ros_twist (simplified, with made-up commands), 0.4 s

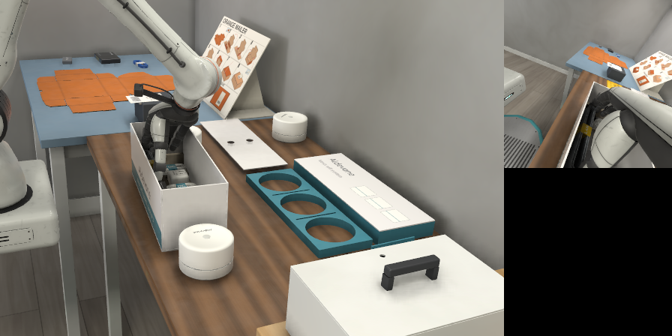R 423 87 74, -24 1 -97, 10 99 -1, 136, tips 22 -19 171, 30 154 173, 6 152 175, -18 149 172, -39 145 147. Base. Camera 119 -1203 655, 37 84 -41, 92 -38 5

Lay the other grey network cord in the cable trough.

twist: {linear: {x: 0.008, y: -0.001, z: -0.008}, angular: {x: 0.00, y: -0.12, z: 0.00}}
gripper: {position: 0.136}
thumb: {thumb_x: 0.000, thumb_y: 0.000, thumb_z: 0.000}
index: {index_x: 0.000, index_y: 0.000, index_z: 0.000}
middle: {middle_x: 0.000, middle_y: 0.000, middle_z: 0.000}
ring: {ring_x: 0.000, ring_y: 0.000, ring_z: 0.000}
little: {little_x: 0.000, little_y: 0.000, little_z: 0.000}
cmd_vel: {linear: {x: 0.000, y: 0.000}, angular: {z: 0.000}}
